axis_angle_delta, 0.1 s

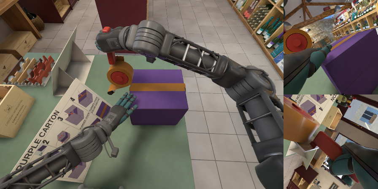R 676 -102 465, 96 -15 -22, 10 97 -24, 0, tips 33 77 87, 21 98 125, 6 40 79, -7 21 70. L 450 -63 209, 18 -39 -90, -63 66 -41, 24, tips 55 -104 74, 27 -140 101, 5 -147 109, -18 -143 100. Base. Head -25 58. Camera 222 -29 753, 48 -22 -85, -42 -91 0

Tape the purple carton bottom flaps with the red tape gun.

right position: 0.1 -3.6 3.3; rotation: 0.53 0.58 -0.62 7.4; thumb: -0.2 1.3 -2.2; index: 0.0 -0.2 0.1; middle: 0.0 0.1 -0.3; ring: 0.0 0.0 -0.2
left position: -0.6 2.9 1.1; rotation: -0.68 0.73 0.06 9.5; gripper: 2.9; thumb: 0.0 0.0 0.0; index: 0.0 -0.3 -0.4; middle: 0.0 -0.6 -0.6; ring: 0.0 -0.2 -0.3
base: 0.0 0.0 0.0
